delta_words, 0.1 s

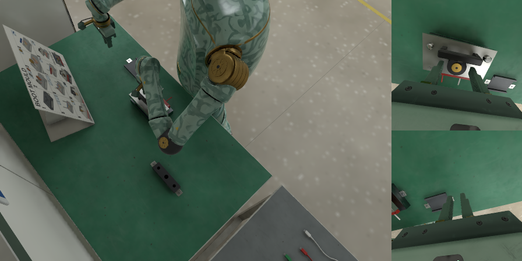R -298 1028 896, 1 100 0, -62 0 78, 18. L -92 1061 641, 0 100 0, -68 0 73, 60. Base. Camera 1162, 9 90 42, 99 -10 0

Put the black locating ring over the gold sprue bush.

R right 0 L right 1 up 26 near 14 tipaway 0 B500500500
